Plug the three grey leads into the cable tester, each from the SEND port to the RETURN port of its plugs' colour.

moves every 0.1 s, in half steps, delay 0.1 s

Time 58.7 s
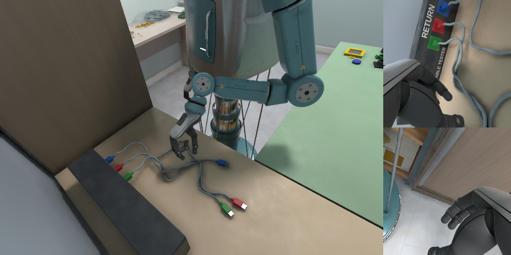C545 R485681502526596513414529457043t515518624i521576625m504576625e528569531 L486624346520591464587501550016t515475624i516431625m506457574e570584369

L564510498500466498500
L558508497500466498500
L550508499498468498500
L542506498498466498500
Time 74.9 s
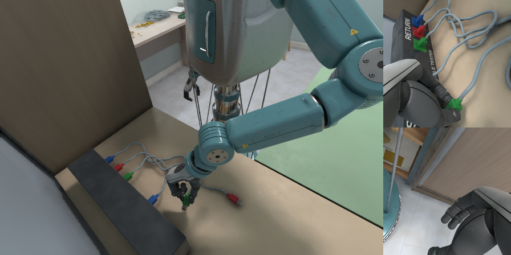C545 R485681502526596513414529457043t515518624i521576625m504576625e528570531 L482625309503595467593485467002t514466624i516441625m507456563e568549323

L472502493496532520500
L475502492496534518500
L479502488499534514500t508461479m500499499
L481502486501530510500
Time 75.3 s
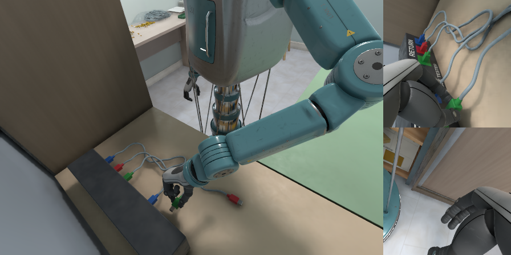C545 R485681502526596513414529457043t515518624i521576625m504576625e528570531 L476626307483593467584496445002t514466624i516441625m507456563e566549322

L485502491501524506500
L489500493500518504500
hold
hold
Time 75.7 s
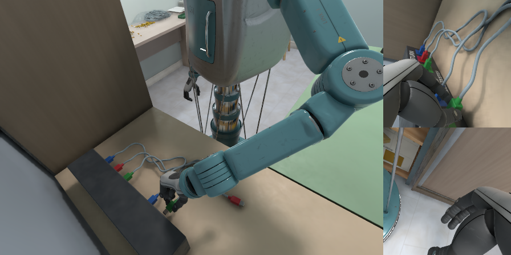C545 R485681502526596513414529457043t515518624i521576625m504576625e528570531 L473626305474592471574500433003t516466624i516441625m507455563e563553323

hold
L498500498500498502500
L497498494
L497498494502498502500
